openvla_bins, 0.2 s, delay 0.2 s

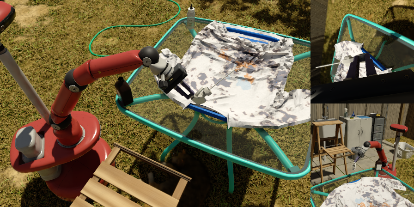R 137 -37 958, 72 61 34, -69 63 35, 16. Camera 1633, -7 -64 -77

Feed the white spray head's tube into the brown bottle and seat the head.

113 115 127 103 113 123 0
